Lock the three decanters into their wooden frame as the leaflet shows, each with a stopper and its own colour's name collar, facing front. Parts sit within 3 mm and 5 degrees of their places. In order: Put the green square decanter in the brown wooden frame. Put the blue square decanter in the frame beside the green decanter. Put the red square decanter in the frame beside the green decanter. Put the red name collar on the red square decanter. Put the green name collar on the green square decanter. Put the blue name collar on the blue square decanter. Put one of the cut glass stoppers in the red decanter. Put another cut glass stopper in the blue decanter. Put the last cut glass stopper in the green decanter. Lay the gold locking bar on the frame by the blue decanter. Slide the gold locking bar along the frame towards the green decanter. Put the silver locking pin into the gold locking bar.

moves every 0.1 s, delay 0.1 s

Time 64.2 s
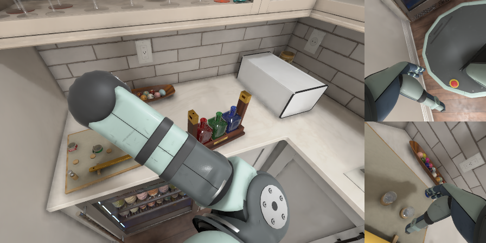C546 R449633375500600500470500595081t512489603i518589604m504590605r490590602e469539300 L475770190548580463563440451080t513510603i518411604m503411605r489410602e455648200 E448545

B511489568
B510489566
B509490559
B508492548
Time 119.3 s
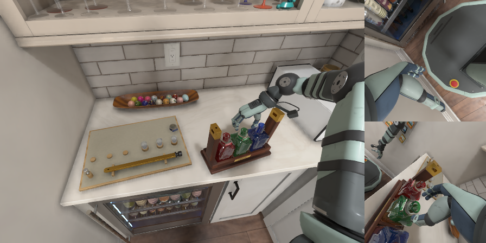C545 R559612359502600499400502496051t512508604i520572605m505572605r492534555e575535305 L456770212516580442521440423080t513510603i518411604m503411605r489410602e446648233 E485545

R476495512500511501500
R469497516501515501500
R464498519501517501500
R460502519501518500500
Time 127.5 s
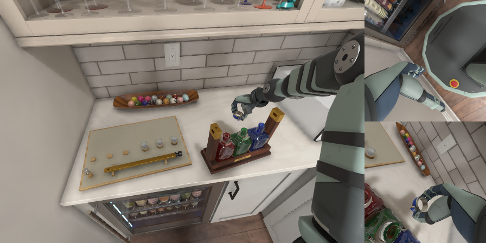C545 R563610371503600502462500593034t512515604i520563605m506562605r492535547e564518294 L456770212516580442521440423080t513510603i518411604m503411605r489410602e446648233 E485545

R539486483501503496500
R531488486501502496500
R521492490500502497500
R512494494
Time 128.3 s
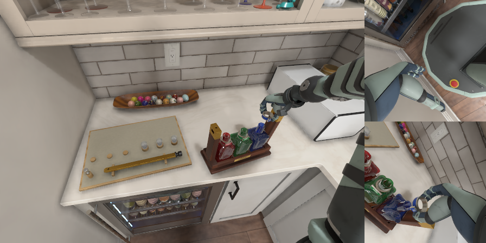C545 R581604364510599503467501594034t512515604i520563605m506562605r492535547e568515287 L456770212516580442521440423080t513510603i518411604m503411605r489410602e446648233 E485545

hold
hold
Rt502518496r500501500
R498499499
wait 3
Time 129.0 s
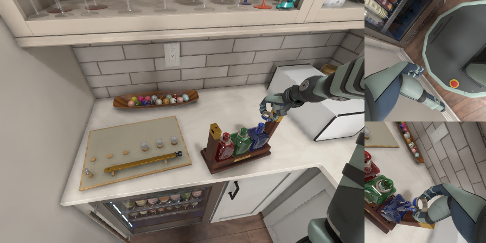C545 R581604364510599503467501594034t513515604i520563605m506562605r491536547e567515287 L456770212516580442521440423080t513510603i518411604m503411605r489410602e446648233 E485545

R498504498
R498510498500500501500
R498517499500501501500
R498521499500501501500
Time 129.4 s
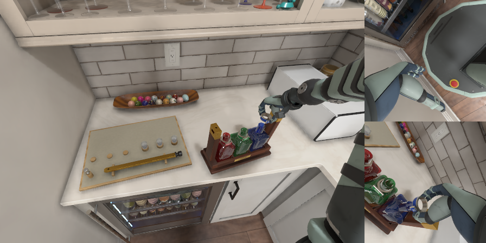C545 R581608364509600502467501595034t513515604i520563605m506562605r491536547e568517290 L456770212516580442521440423080t513510603i518411604m503411605r489410602e446648233 E485545

R498519499
R499514498
R499512498
R499512498
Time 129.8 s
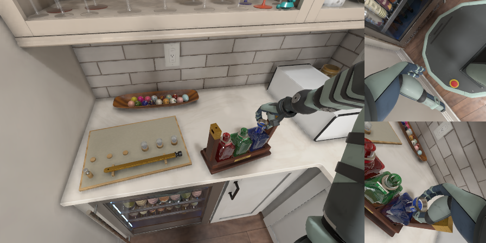C545 R580616364509600503468500595034t513515604i520563605m506562605r491536547e570520293 L456770212516580442521440423080t513510603i518411604m503411605r489410602e446648233 E485545

R499515499
R498518499
R498515499
R498509498
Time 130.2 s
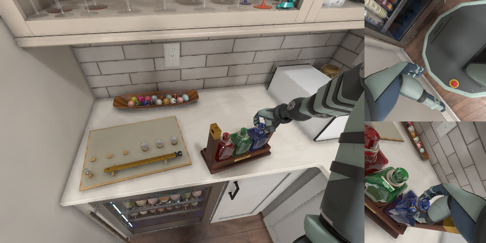C545 R580623364509600502468501595034t512515604i520562605m506562605r491536547e571523297 L456770212516580442521440423080t513510603i518411604m503411605r489410602e445648233 E485545

hold
R499500498
hold
hold
Rt502514498i499493499m500494499
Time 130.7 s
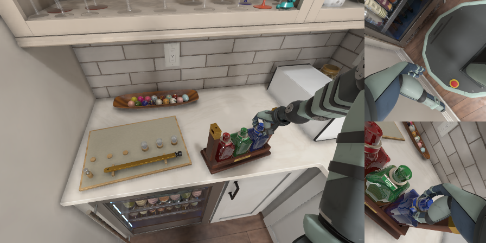C545 R580624365509600503468500595035t512515605i520563605m506562605r491536547e571524297 L456770212516580442521440423080t513510603i518411604m503411605r489410602e445648233 E485545

Rt501505500i500498500m500498500
Rt500499500i500501500m500501500
hold
Ri500501500
Rt500499500i500501500m500501500
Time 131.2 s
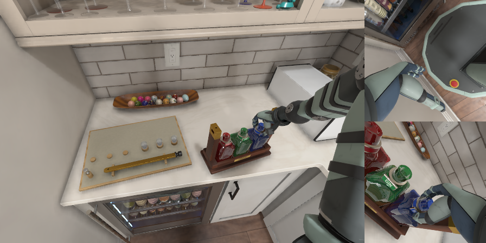C545 R580624364509600502468500595038t512513605i520564605m506564605r491536547e571524297 L456770212516580442521440423080t513510603i518411604m503411605r489410602e446648233 E485545

Rt500497500i500503500m500503500
Rt501496500i500504500m500504500
Rt501498500i500503500r500499501
Rr500499504
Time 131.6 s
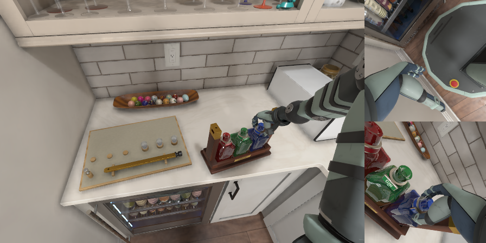C545 R580624364509600502468500595045t513510605i520568605m506567605r492536547e571524297 L456770212516580442521440423080t513510603i518411604m503411605r489410602e446648233 E485545

Rr500498505
Rr500498505
Rr500499504
Rr500500503
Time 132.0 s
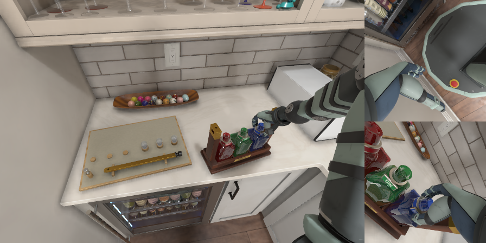C545 R580624364509600502468500595045t513510605i520568605m506568605r492534553e571524297 L456770212516580442521440423080t513510603i518411604m503411605r489410602e446648233 E485545

hold
R499498499t500499500i500502500m500502500
R498493499t500497500i500504500m500504500
R498485499
R497476498
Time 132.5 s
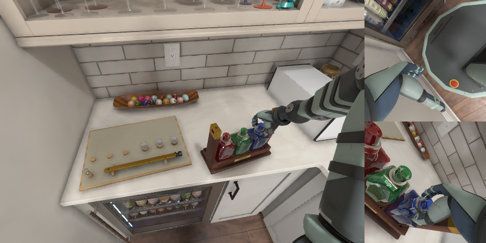C545 R580622364509600502468500595050t513508605i520571605m506570605r492534555e570523296 L456770212516580442521440423080t513510603i518411604m503411605r489410602e446648233 E485545

R494469498
R487474500
R479484502499500501500t500502500i500498500m500498500
R466493506499499502500t500501500i499500500m500499500
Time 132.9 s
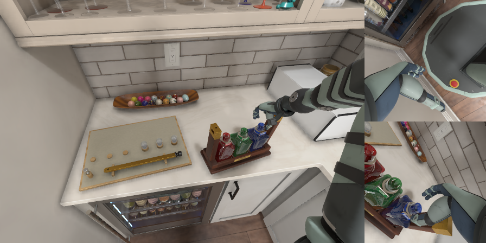C545 R576612365509600502468500595052t513507605i520572605m506572605r492534555e566517292 L456770212516580442521440423080t513510603i518411604m503411605r489410602e446648233 E485545

R455496509500499502500t500506500i499497500m500497500
R447498509500499502500t500501500i500499500m500499500
R444498509499499503500t500502500i500499500m500499500
R444498508499499503500t500508499i500495500m500495499r500500499
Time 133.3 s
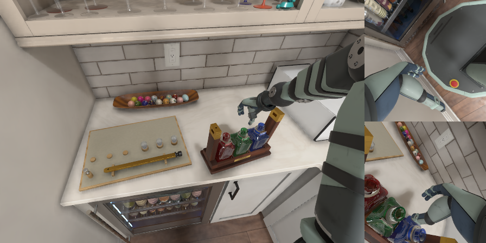C545 R557611369505600501466501594046t513511605i520570605m506569605r492534555e555517293 L456770212516580442521440423080t513510603i518411604m503411605r489410602e446648233 E485545

R445500507500499502500t500501500i500499500m500499500r500500501
R445502505500499502500i500499500r500500501
R445506502500500502500m500501500
R446510499500502502500t500498500
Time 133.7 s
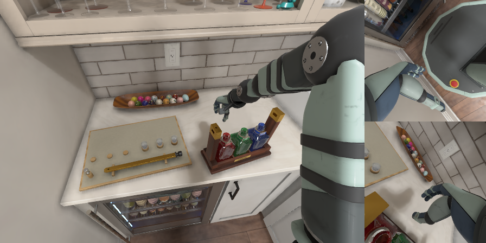C545 R533611372502600500465501594043t513512605i520567605m506568605r492534556e543519296 L456770212516580442521440423080t513510603i518411604m503411605r489410602e446648233 E485545

R446513495500503502500
R448517489501504501500
R450520486501505501500
R452524483500505501500
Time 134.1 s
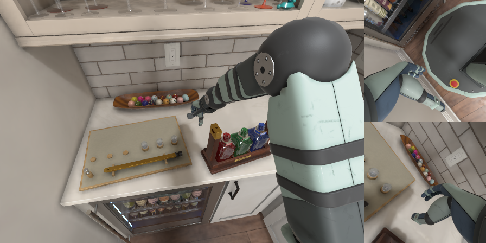C545 R510618369500600500470500596044t513511605i520567605m506568605r492534556e528523295 L456770212516580442521440423080t513510603i518411604m503411605r489410602e446648233 E485545

R453524483500505501500e473515502
R453523484e484517508
R451520486500500500500e491519513
R450516490500495500500e492522515
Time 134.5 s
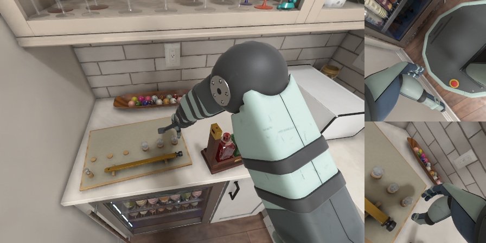C545 R489629363500600500476500597044t513511605i520567605m506568605r492534556e520530298 L456770212516580442521440423080t513510603i518411604m503411605r489410602e446648233 E485545

R449512494500491500500e490524513
R452507499500488500500e490523511
R458503502500487500500e490520507
R467500503500488501500
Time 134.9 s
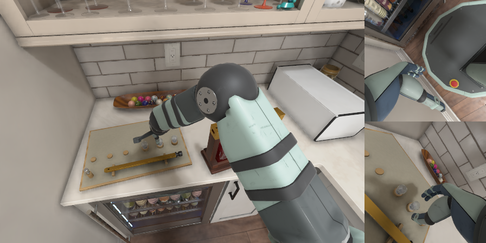C545 R467634361500600499462501593044t513511605i520567605m506568605r492534556e515539303 L456770212516580442521440423080t513510603i518411604m503411605r489410602e446648233 E485545

R475499502500489501500e495514505
R484499501500493501500e499511506
R491499501500496500500e501508505
hold
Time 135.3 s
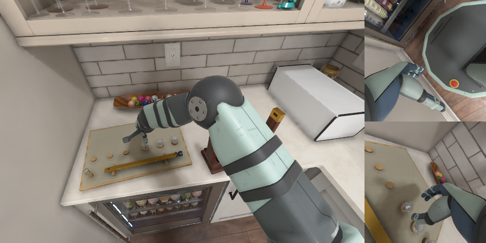C545 R457634362500600499450501587044t513511605i520567605m506568605r492534556e514544304 L456770212516580442521440423080t513510603i518411604m503411605r489410602e446648233 E485545

hold
R501499499
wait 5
R502500499
R503500499
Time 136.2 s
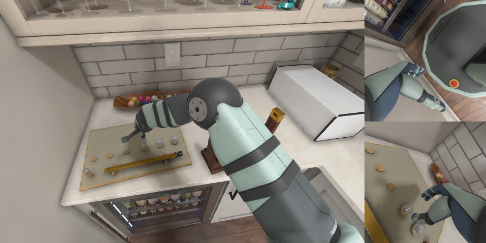C545 R456634362500600499449501586044t513511605i520567605m506568605r492534556e514544305 L456770212516580442521440423080t513510603i518411604m503411605r489410602e446648233 E485545

hold
hold
hold
R501505499
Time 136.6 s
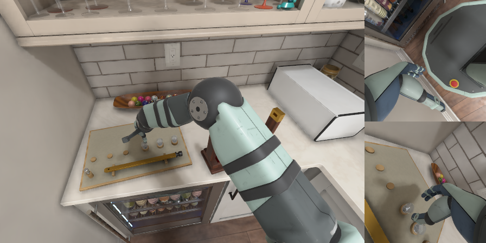C545 R457634362500600499449501586044t513511605i520567605m506568605r492534556e514544305 L456770212516580442521440423080t513510603i518411604m503411605r489410602e446648233 E485545

R501512499
R501518500500500501500
R501521500
R501521499
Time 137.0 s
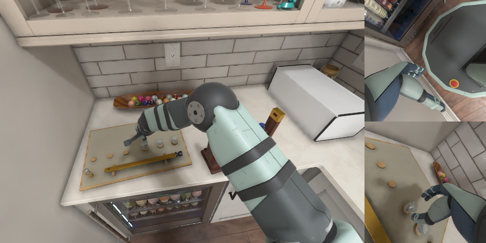C545 R457641363499600499449500586044t513511605i520567605m506568605r492534556e513549307 L456770212516580442521440423080t513510603i518411604m503411605r489410602e446648233 E485545

R501517499
R501513499
R501510499
R501505499
